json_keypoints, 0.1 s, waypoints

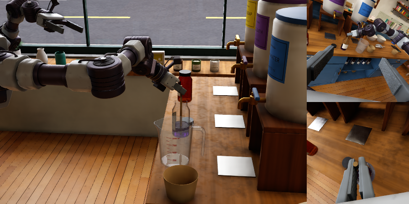R 667 -396 173, 74 -13 -66, -17 -99 0, 7. L 443 42 373, 31 -92 -24, -92 -36 18, 104. Camera -244 -1384 719, 56 73 -40, 79 -62 -2
{"right": {"points": [577.9, -380.4, 252.3, 669.1, -382.7, 173.2, 664.6, -409.1, 173.3]}, "left": {"points": [405.0, 152.1, 402.4, 385.9, 19.6, 384.6, 499.4, 64.2, 362.3]}}

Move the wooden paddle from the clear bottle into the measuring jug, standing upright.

{"right": {"points": [577.3, -381.4, 271.8, 668.5, -386.2, 193.3, 665.1, -405.9, 193.1]}, "left": {"points": [404.8, 152.2, 401.9, 385.7, 19.7, 384.1, 499.3, 64.3, 362.0]}}
